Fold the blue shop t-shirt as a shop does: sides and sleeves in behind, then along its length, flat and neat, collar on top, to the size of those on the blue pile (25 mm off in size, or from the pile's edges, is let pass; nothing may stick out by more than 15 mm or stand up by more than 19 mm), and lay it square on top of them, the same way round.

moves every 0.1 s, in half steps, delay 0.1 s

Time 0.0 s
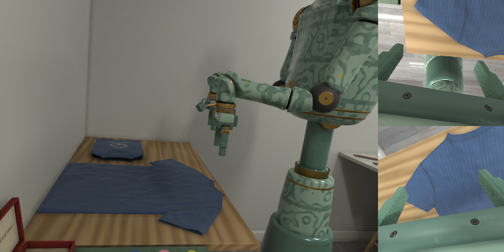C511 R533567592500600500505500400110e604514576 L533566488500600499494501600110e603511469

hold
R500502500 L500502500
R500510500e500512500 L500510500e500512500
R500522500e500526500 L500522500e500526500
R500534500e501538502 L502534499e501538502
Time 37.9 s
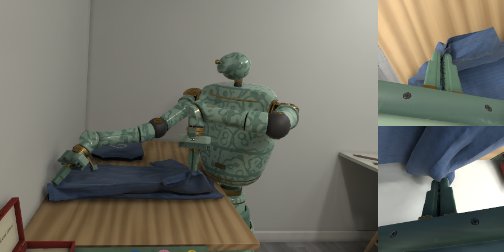C511 R390616498466560427583482447002e471571573 L514594509504598481408511538005e580540494

R500490493 L508492463508500502500
R502490492497500499500 L509496464508500502500
R502492492 L508500463508498502500
R502496492 L507504464507498500500
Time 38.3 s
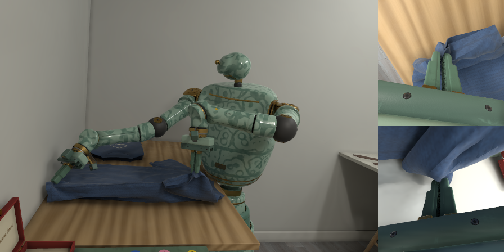C511 R391614497467559426583481447002e471570572 L516592501503599487408507538005e585542492

R502498492 L507508464505500501500
R502500492497502499500 L507510464506500503500
R504502491 L508512465508500502500
R504502491 L509512467507500500500
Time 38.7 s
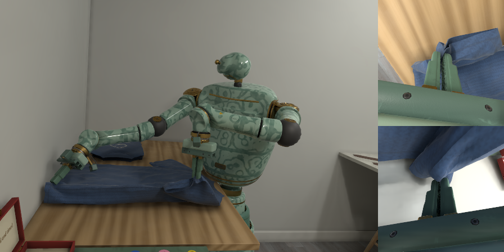C511 R391614494466558426582479447002e470569573 L518595492501600494408503538005e589545491

R502502492 L506512471505500501500
R501502495497500499500 L506514474504500502500
R503502494 L505512476503500501500
R501502495 L505508481503500501500
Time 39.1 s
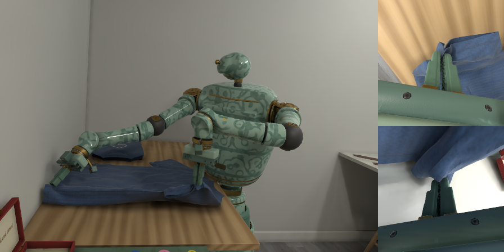C511 R392615493467557425582479447002e469568573 L519598485500600498408501538005e591548491

R501500497 L504504491503500501500
hold
hold
hold
hold
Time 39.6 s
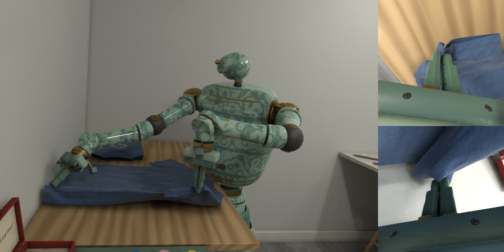C511 R392616492466557425582479447002e468568574 L520599483500600500408500538005e591549491

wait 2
R501498502499502498500 L498496508500506500500
R499498503498504497500 L497494515500512500500
R499500505497504495500 L496494521499516498500
R500500507498506492500 L497494523499518498500
